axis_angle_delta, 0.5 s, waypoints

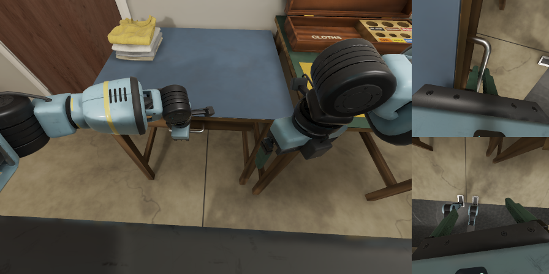R 388 -161 879, -1 0 -100, 30 -95 0, 108. L 555 93 716, 28 0 -96, -96 -1 -28, 12. Base. Head 3 57. Camera 205 4 1230, 54 3 -84, 5 -100 0

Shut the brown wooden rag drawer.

right position: 0.0 0.0 0.0
left position: -0.1 0.1 0.3; rotation: 0.75 -0.66 0.01 0.4; gripper: 3.1
